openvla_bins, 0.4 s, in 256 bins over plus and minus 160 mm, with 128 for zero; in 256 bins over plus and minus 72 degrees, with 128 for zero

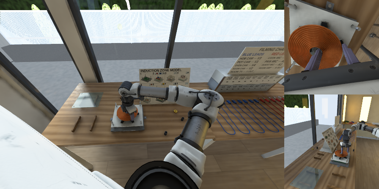R -80 138 633, 1 74 67, 54 56 -62, 58. Base. Camera 629, 0 -73 -68

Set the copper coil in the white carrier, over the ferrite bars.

129 130 128 128 128 128 111 128 128 128
